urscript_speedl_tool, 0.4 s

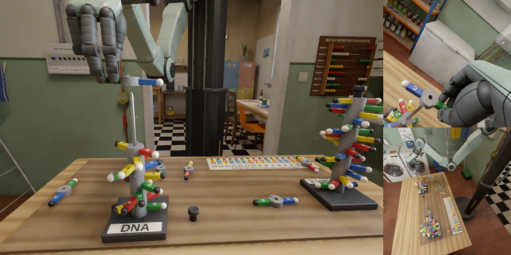R -155 -1 378, 0 100 -5, 7 -5 -100, 9, tips 20 42 148, 31 70 150, 8 70 149, -13 52 67. Base. Camera 342, 0 26 96, 100 -1 0

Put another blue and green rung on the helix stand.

speedl(in_tool([0.001, -0.004, 0.056, 0.00, 0.00, 0.00]), a=5)
rq_move(255)
set_thumb([0.000, -0.013, 0.003])
set_index([0.003, 0.005, 0.000])
set_middle([0.002, 0.008, 0.003])
set_ring([0.000, 0.000, 0.000])
set_base([0.000, 0.000, 0.000])
